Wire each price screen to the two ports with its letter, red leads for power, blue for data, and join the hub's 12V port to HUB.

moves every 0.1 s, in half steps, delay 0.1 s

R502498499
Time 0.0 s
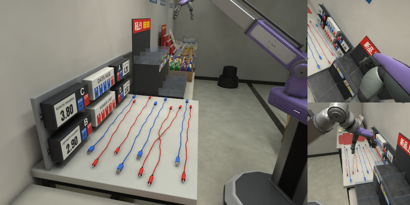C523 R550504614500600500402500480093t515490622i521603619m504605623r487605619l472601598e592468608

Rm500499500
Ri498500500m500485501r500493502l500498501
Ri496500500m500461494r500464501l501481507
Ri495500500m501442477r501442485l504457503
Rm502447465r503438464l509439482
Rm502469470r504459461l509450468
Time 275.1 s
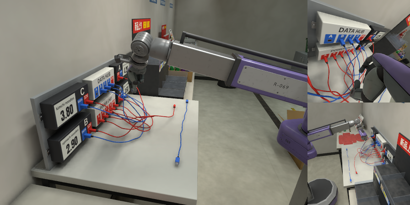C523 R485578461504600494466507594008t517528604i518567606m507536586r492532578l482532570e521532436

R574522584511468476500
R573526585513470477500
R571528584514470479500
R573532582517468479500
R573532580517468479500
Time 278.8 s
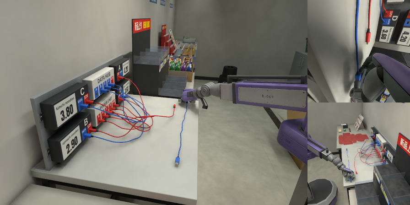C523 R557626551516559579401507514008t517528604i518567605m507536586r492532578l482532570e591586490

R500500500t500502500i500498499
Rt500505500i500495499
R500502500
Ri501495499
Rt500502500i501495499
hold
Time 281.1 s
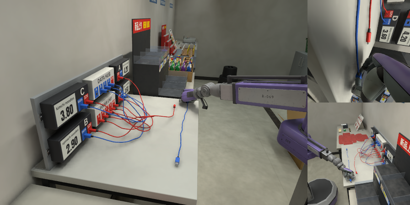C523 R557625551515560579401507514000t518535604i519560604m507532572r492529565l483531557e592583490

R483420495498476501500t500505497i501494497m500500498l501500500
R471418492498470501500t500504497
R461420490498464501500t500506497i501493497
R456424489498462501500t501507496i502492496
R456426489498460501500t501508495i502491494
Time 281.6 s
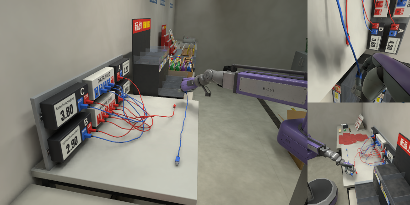C523 R550605550496561579401507490000t518535604i519560605m507532570r492529564l483531556e593567495

R456426489498460501500t501509495i502489494
R456426489500460503500t501510494i502489493
R453430489500460503500
R450434486498460501500
R448440483497460500500
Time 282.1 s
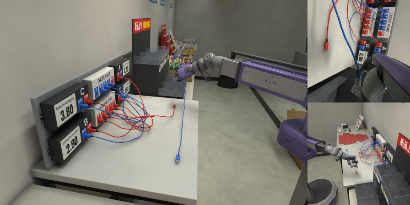C523 R539589547472561574408506460000t518535604i520560604m507532569r492529564l483531556e591555502

R445450479497460500500
R441460478498460501500
R435468473498460501500
R431478468498462501500
R429486465497462500500
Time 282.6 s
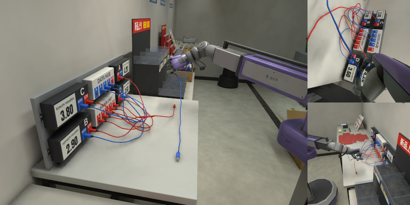C523 R522576540446562557430505429000t518535604i520560604m507532569r492529564l483531556e579544513

R427494463497462500500
R426500464497460500500
R425510473498460501500
R422524482498460501500
R430534492499464498500
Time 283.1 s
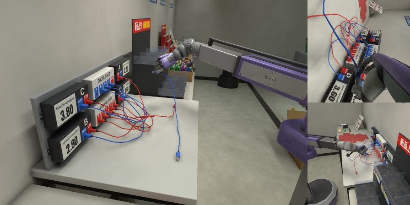C523 R502577531430562535458504409000t518535604i520560604m507532569r492529564l483531556e560545522

R443536499499470498500
R461528503500480500500t502508495i500491495l500500501
R484512502t502505497i499494497
Rt502503498i500495498
hold
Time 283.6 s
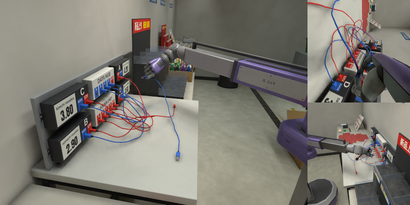C523 R492583531425563521475504403000t519535604i519560604m507532569r492529564l482531556e550550528

R502498499t500504497
hold
hold
hold
hold
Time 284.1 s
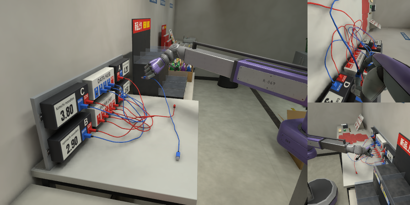C523 R492583531425563522475504403000t519535604i519560605m507532569r492529564l482531557e550550528

hold
B504498500
B516493500
R499500498 B530487500
R494504499499500498500 B540483500
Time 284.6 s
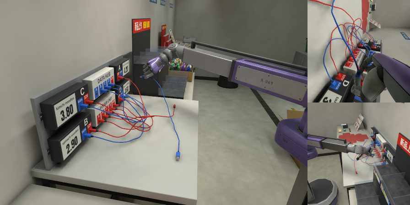C523 R485583532425563522475504403000t519535604i519560605m507532569r492529564l482531557e543550530

B542482500
B535485500
B523491500
hold
hold
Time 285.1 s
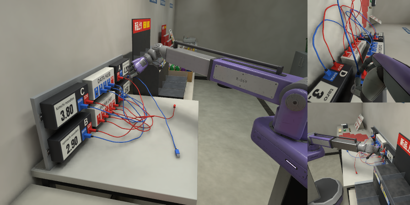C523 R468584536426563521475503403000t519535604i519560605m507532569r492529564l482531557e527550533

hold
hold
hold
hold
hold
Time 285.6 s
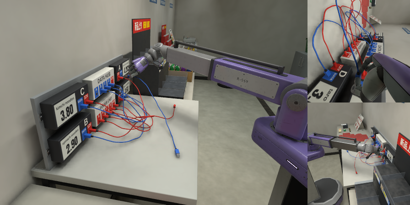C523 R469583535425563521475503403000t519535604i519560605m507532569r492529564l482531557e527550533

R490498500498498501500
R478498505497496502500
R471498505495494504500
R474496506497494505500
R480496503498496504500
R487498500
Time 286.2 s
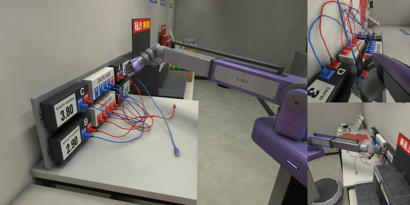C523 R463583537423562517479500402000t519535604i519560605m507532569r492529564l482531557e521551537

R492498499
R492498499
R490498500
R488500502i501492496
R490500500t500506497i501491495
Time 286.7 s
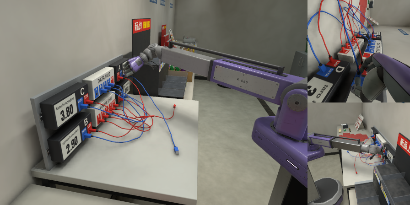C523 R461583537423561516479500402000t519535603i520560605m507532569r492529564l482531557e519551538

Rt500507497i501491495
Rt500508496i501490494
Rt500509496i502489494
Rt500510495
R492500499
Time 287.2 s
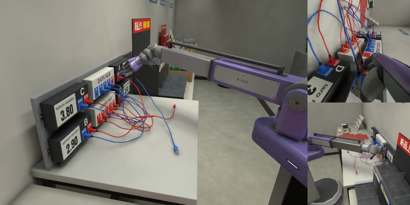C523 R461583537423561517479500402000t519535604i522559604m507532569r492529564l482531557e519551538

R490500497
hold
R493498498
hold
hold
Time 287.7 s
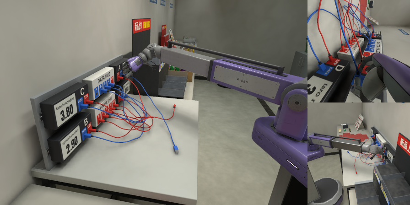C523 R460583538423561516479500402000t520535604i523559604m507532569r492529564l482531557e518551538

hold
R490502497t500517490i499483488m500500502r500501500l501500502
R488502497t502525482i501477480
R486502498m500500501r500500499l501500501
R485502497
R482502496i505477482m500500499
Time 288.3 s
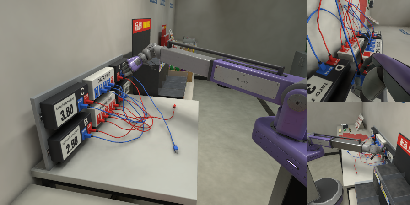C523 R460583538423561517479500402000t520535604i520559603m507532571r492529564l483531557e518551538

R479502496l501500500
R478504497
R476504499
Rt501526480i505478482
hold
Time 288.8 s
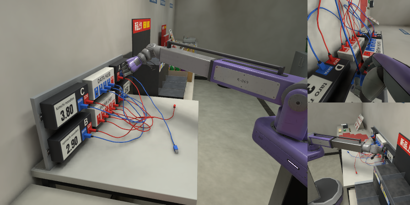C523 R459583538423561517479500402000t521535605i519558602m507532570r492529564l483531557e517551538

hold
R479502499
R476502499
hold
hold
R476504499
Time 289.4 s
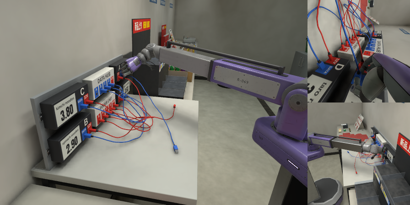C523 R458583538423561517479500402000t521535605i520558602m507532570r492529564l483531557e516551538

R474504500
R473504501
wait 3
R474504500
R473504501
R473504501
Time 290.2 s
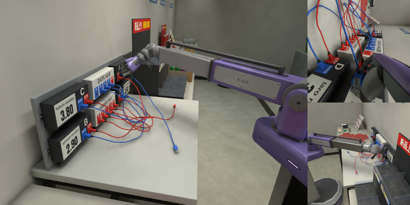C523 R457583538423561517478500402000t521535605i520558602m507532570r492529564l483531557e516551538

R474504500
R489502499
R503500498t500521486i503483489
R509498498497498500500t500508496i501494497
R510498497t501500499i500501500r500500501l500500501
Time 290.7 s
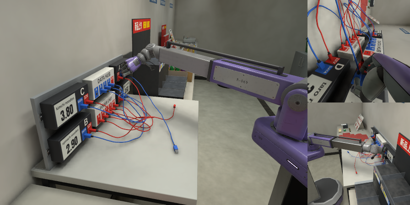C523 R458583538423561517478500402000t520535606i519558602m507532570r492529564l483531557e517551538

R508498497t501499499r500499500l500499500
R508496497t501498499i500500499r500500499l501500500
R506496498i500500499r500500499l501500500
R506492498t501499499l500501500
R516472495499506493500t500495500i499504500m500500502r500500501l500500502
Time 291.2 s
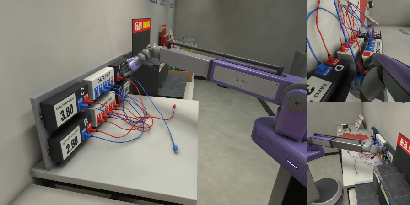C523 R459583537423561516479499402000t521532605i519561603m507532570r492528564l483530557e518551538

R531450488497512487500t499495499i499506501m500501508r499501505l500500505
R553448476497518480500t498496500i499507502m500502509l500501509
R565460463494524474500t497499499i499504502m499503511r499502510l500501506
R559476443490526472500m499503508l500501504
R544488424490526472500m500501503r500502506l501500505
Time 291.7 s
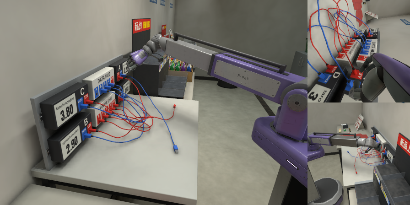C523 R472574530439575525463500407009t518528604i518568605m506535582r491530574l482531564e527537526

R531498414489526473500m500501503l500501506
R526502410488526472500i500499500m500501503r500501502
R525502409486526473500
R524502407484526474500m500501502l500501502
R525504406483528475500
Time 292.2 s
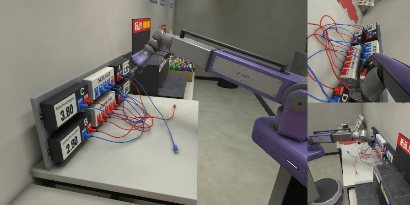C523 R480575508465590527442502418009t518528604i518567605m506536586r491532578l482532570e529533502

R524506412483528475500m500500501
R524512412481526476500
R523518416480526478500
R524524417477528477500
R522530421478526479500
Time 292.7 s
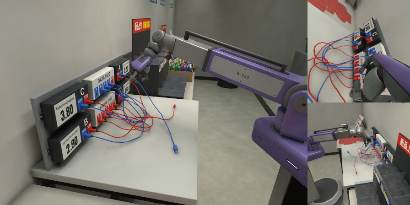C523 R487579486490598517425503434009t518528604i518567605m506536587r491532578l482532570e530534484

R522538421477526480500
R521544427475528481500
R519550431476528483500
R519556434475528484500
R519560434473526486500
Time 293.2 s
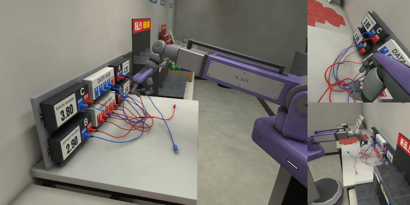C523 R492591467507600497412505453009t518528604i518567605m506536587r491532578l482532570e533544471

R520564435473526486500
R520568435473528488500
R519568437473528488500
R520572438473528491500
R518572439473526491500
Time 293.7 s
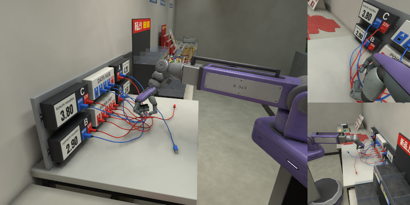C523 R497609450514595471403506475009t518528604i518567605m506536587r491532578l482532570e538561462

R518568445475524494500
R514554456481518495500
R510532474490510497500
R503510490497504500500
R500500500
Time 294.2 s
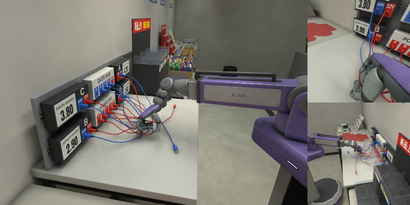C523 R500620440512589456401507487009t518528604i518567605m506536587r491532578l482532570e543572457

hold
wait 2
B499501500
B492505500
B479512500
B466519500
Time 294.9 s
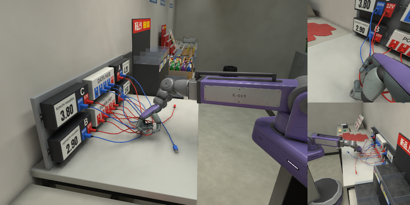C523 R502620439512589456401507487009t518528604i518567605m506536587r491532578l482532570e547572455

B459524500
B458524500
B464521500
B475514500
B490506500
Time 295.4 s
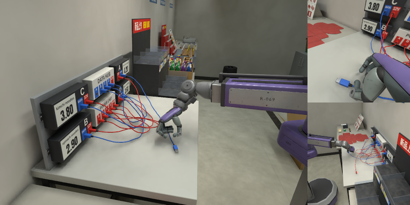C523 R525619431512589456401507487009t518528604i518567605m506536587r491532578l482532570e569572448

hold
hold
hold
hold
R504516486500496500500
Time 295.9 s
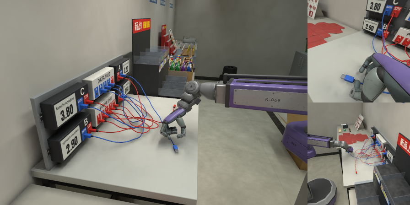C523 R526620431512589456401507487009t518528604i518567605m506536587r491532578l482532570e569572448

R507534474500492500500
R509542473500492500500
R506536482
R503522490498498501500
hold
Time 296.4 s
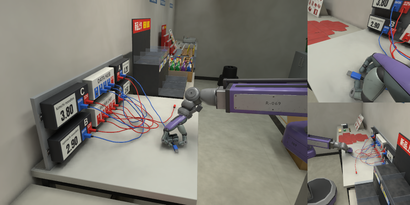C523 R528628426514589457402507482009t518528604i518567605m506536587r491532578l482532570e569579445

hold
Rt500502500i500499500
Rt500505500i501496500
R502502499
Rt500504500i501496500
Ri500496500
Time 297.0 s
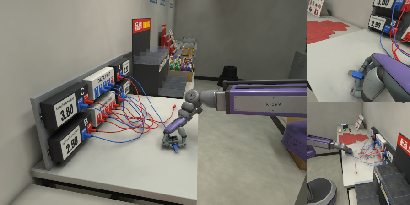C523 R528628426514589456402506482002t518532604i519563604m506536587r491532578l482532570e569579445

Rt500502500i500496500
Rt500501500i499500500
Rt500500499i500499499m500500499
Rt500502498i500496498m500499496r500499496l501499497
Rt500503498i501495498m500498496
Rt500501499i500498499m500498496r500499496l502499496
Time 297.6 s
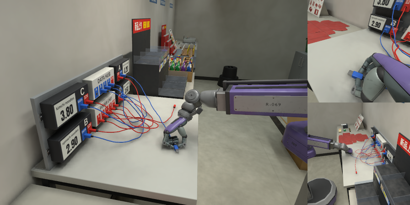C523 R528628426514589456402506482000t518534603i519560604m507536585r491531577l482532569e569579445

Rt500502500i500497499m500498496r500499496l501499496
R501500502m500498496r500499496
Rm500499496r500499496l501500497
Rm500499497r500499496
Rt500502498i501496498m500500497r500499496l501500498
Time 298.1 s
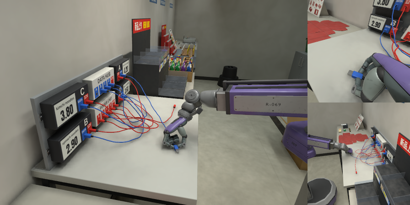C523 R528628426514589456402506482000t518534604i519560604m507533578r492530571l483531562e569579445

Rt500503498i501495498m500500497r500499496l500500498
Rm500499496r500499496l501500498
Rm500499496r500500496l501500498
Ri501495497m500500496r500500496l501500498
R500484500500502500500t500506497i501492496
R498456501500508500500t500509495i502489494r500500497
R489430506500518500500t500506496i501492495m500500498r500500497l500500499
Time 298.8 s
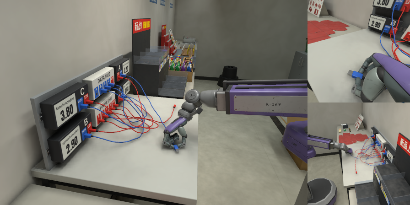C523 R528627426513589456402507483000t518535604i519560604m507533572r492529566l483531558e570576445

R474418513500528500500t500503498i501495498
R464418519500534500500t500504497i501494497
R458424521500538500500t501506497i502493496
R458428521500540500500t501507496i502491495
R461432518501540502500t501508495i502490494
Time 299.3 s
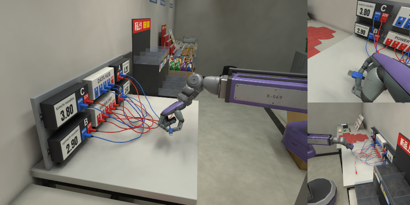C523 R520607430502589454401507510000t518535604i519560604m507533570r492529564l483531557e569561442

R467432516501540502500t501509495i502489494
R470432514501542502500t501509494i502489493
R474434513500542500500
R477436510498542501500
R477444510500540503500
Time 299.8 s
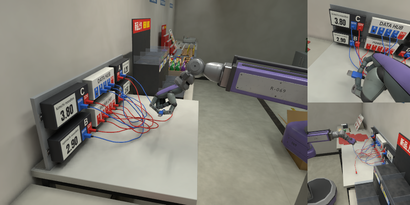C523 R511590434486589457411507544000t518535604i522559604m507533570r492529564l483531557e567547436

R473450514501540502500
R465460517500540500500
R455466520500540500500
R445474524500542500500
R440480527503542500500
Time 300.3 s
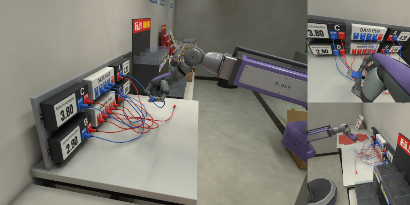C523 R503580438473589464429507570000t518535604i521559604m507533570r492529564l483531557e562540431

R437488527503540500500
R434492529501540502500
R431496529500540500500
R430496530500542500500
R431496529500542500500
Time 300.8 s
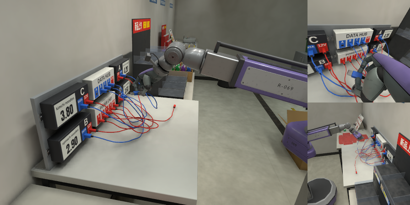C523 R484577447462590477461506592000t518535604i521559604m507533570r492529564l483531557e539537428

R431496529501542502500t502510494
R432500531503542500500
R431504529502540499500
R431514526500540500500
R432524523500540500500
